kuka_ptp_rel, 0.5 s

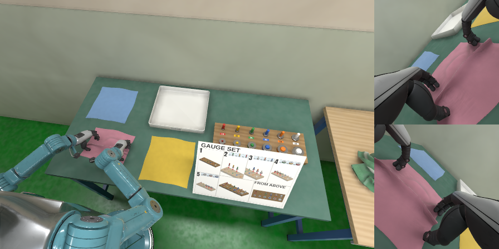R joints 23 18 -47 111 -3 -85 51, 439 -92 861, 2 0 -100, 100 -3 2, 53, tips 15 12 124, 21 80 125, 4 81 125. L joints 24 20 -40 107 9 -74 30, 466 97 861, 2 -1 -100, -97 26 -2, 53, tips 15 -13 124, 21 -81 125, 4 -81 125. Torso joints 363. Base. Camera 81 -500 1834, 51 9 -86, 15 -99 -2

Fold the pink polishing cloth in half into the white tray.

R: PTP_REL {A1 -0.01, A2 0.61, A3 0.15, A4 1.63, A5 0.12, A6 -0.15, A7 -0.52}
R: GRIP(96.0)
R: SET_thumb({thumb_x -0.1, thumb_y -17.9, thumb_z -1.1})
R: SET_index({index_x 0.1, index_y 18.1, index_z -0.6})
R: SET_middle({middle_x -0.1, middle_y 19.3, middle_z 0.3})
L: PTP_REL {A1 -0.22, A2 -0.16, A3 0.36, A4 1.48, A5 -1.00, A6 -1.02, A7 0.99}
L: GRIP(96.0)
L: SET_thumb({thumb_x -0.1, thumb_y 17.9, thumb_z -0.6})
L: SET_index({index_x 0.1, index_y -18.0, index_z -0.7})
L: SET_middle({middle_x -0.1, middle_y -18.2, middle_z 0.4})
